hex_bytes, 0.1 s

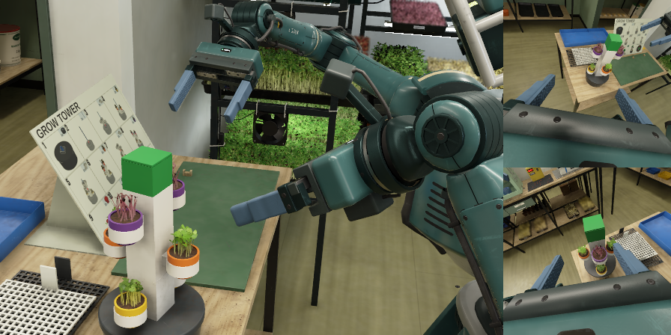R -65 343 980, -37 54 -76, -90 0 43, 90. L 43 298 594, -64 56 52, 63 0 78, 110. Base. Camera 737, 2 41 91, 100 -4 0

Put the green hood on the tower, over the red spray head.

7F97F07C08008008002DA800800800800800800000800800800
